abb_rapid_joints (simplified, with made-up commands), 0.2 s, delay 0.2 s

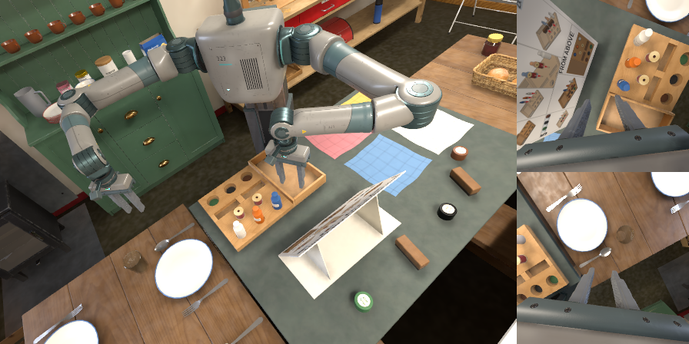R joints 87 55 -90 102 -93 88 -144, 604 -346 218, 1 0 -100, 19 -98 0, 41. L joints 85 49 -89 133 85 -90 71, 446 209 218, 0 0 -100, -23 -97 0, 58. Torso joints 793. Base. Camera 1026 367 985, -60 -28 -75, -21 96 -19
T_ROB_R: MoveAbsJ [86.7,54.6,-89.7,101.7,-92.8,87.7,-143.7], v10, fine, tool0;
T_ROB_R: g_MoveTo 40.6;
T_ROB_L: MoveAbsJ [85.1,49.2,-89.5,133.4,85.1,-89.7,71.2], v10, fine, tool0;
T_ROB_L: g_MoveTo 57.8;
Set_torso [792.7];
Set_base [0.0,0.0,0.0];

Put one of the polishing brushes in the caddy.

T_ROB_R: MoveAbsJ [87.0,54.5,-89.6,101.7,-92.6,88.0,-143.8], v10, fine, tool0;
T_ROB_L: MoveAbsJ [91.2,62.7,-87.8,129.3,92.2,-92.2,65.1], v300, fine, tool0;
Set_torso [789.7];
